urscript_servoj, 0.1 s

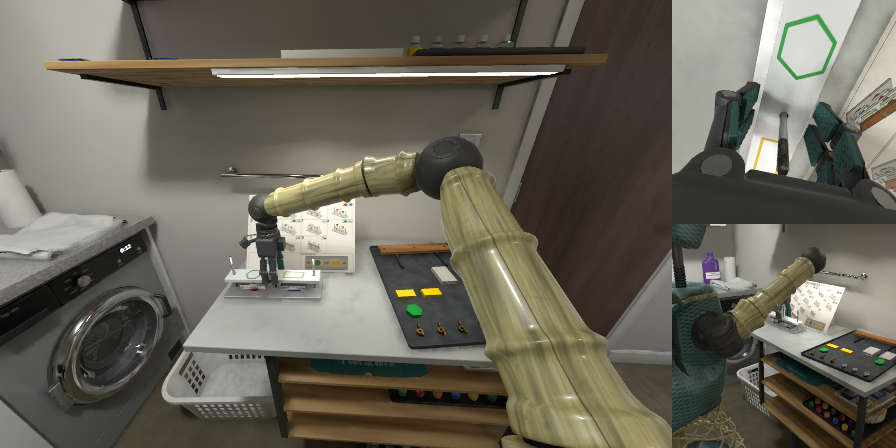R joints 121 12 57 87 -56 -69 -19, 779 79 72, 0 0 -100, 98 -20 0, 65. Torso joints 458. Base. Camera 141 -17 539, 89 -16 -43, -18 -98 0
servoj([2.1110, 0.2086, 0.9938, 1.5185, -0.9798, -1.2120, -0.3244])
rq_move(107)
set_torso([0.458])
set_base([0.000, 0.000, 0.0000])

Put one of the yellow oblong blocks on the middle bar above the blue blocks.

servoj([2.1383, 0.2166, 1.0231, 1.5005, -0.9600, -1.2627, -0.3365])
